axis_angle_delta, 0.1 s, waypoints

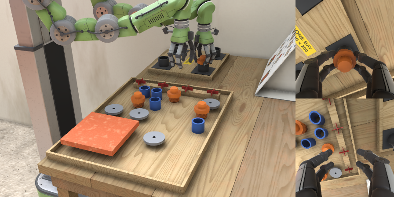R 565 31 954, 1 0 -100, 22 98 0, 61, tips 19 -38 147, 18 38 147, -18 38 147, -18 -38 147. L 590 265 874, 0 0 -100, 85 -52 0, 42, tips 19 29 146, 18 -29 146, -18 -28 146, -18 28 146. Base. Camera 1041 -1303 1515, -39 80 -46, 91 41 -5

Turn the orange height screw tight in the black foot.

right position: 0.0 0.0 0.0; rotation: 0.12 0.81 0.57 0.3; gripper: 6.1; index: 0.0 0.1 0.0; middle: 0.0 0.0 0.0; ring: 0.0 0.0 0.0
left position: 0.1 -0.1 -0.2; rotation: 0.00 0.00 -1.00 30.0; gripper: 2.8; thumb: 0.0 -0.9 -0.2; index: 0.0 1.5 -0.4; middle: 0.0 1.4 -0.3; ring: 0.0 -1.4 -0.3
base: 0.0 0.0 0.0
